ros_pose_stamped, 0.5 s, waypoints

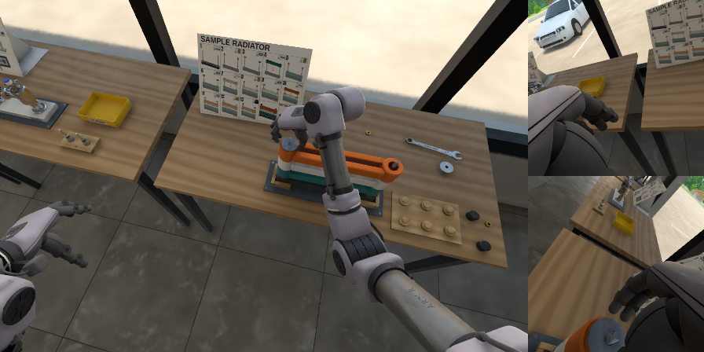R 592 -209 249, 0 -1 -100, 72 70 -1, 54, tips 15 12 124, 24 81 125, 5 81 125, -11 40 66, -27 38 59. L 450 311 336, 0 -20 -98, -100 0 0, 96, tips 15 12 123, 26 -105 124, 5 -106 125, -16 -106 122, -40 -102 103. Base. Head -17 64. Camera 219 -18 874, 42 -13 -90, -30 -96 0
right_pose: {position: {x: 0.5917, y: -0.2090, z: 0.2487}, orientation: {x: 0.388, y: 0.922, z: -0.006, w: 0.001}}
right_gripper: {position: 0.0538}
right_thumb: {thumb_x: 0.0152, thumb_y: 0.0122, thumb_z: 0.1245}
right_index: {index_x: 0.0236, index_y: 0.0807, index_z: 0.1252}
right_middle: {middle_x: 0.0050, middle_y: 0.0813, middle_z: 0.1253}
right_ring: {ring_x: -0.0113, ring_y: 0.0400, ring_z: 0.0662}
right_little: {little_x: -0.0271, little_y: 0.0378, little_z: 0.0595}
left_pose: {position: {x: 0.4498, y: 0.3107, z: 0.3357}, orientation: {x: 0.704, y: -0.703, z: 0.070, w: 0.069}}
left_gripper: {position: 0.0960}
left_thumb: {thumb_x: 0.0150, thumb_y: 0.0120, thumb_z: 0.1231}
left_index: {index_x: 0.0259, index_y: -0.1054, index_z: 0.1244}
left_middle: {middle_x: 0.0050, middle_y: -0.1062, middle_z: 0.1253}
left_ring: {ring_x: -0.0161, ring_y: -0.1063, ring_z: 0.1217}
left_little: {little_x: -0.0397, little_y: -0.1020, little_z: 0.1032}
base: {forward: 0.0000, left: 0.0000, turn_left: 0.000}
head: {pan: -0.300, tilt: 1.120}

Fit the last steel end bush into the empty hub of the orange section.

right_pose: {position: {x: 0.5923, y: -0.2474, z: 0.2910}, orientation: {x: 0.433, y: 0.901, z: -0.006, w: 0.002}}
right_gripper: {position: 0.0598}
right_thumb: {thumb_x: 0.0152, thumb_y: 0.0092, thumb_z: 0.1245}
right_index: {index_x: 0.0236, index_y: 0.0847, index_z: 0.1252}
right_middle: {middle_x: 0.0050, middle_y: 0.0843, middle_z: 0.1253}
right_ring: {ring_x: -0.0114, ring_y: 0.0396, ring_z: 0.0665}
right_little: {little_x: -0.0274, little_y: 0.0378, little_z: 0.0590}
base: {forward: 0.0001, left: -0.0002, turn_left: 0.000}
head: {pan: -0.298, tilt: 1.120}
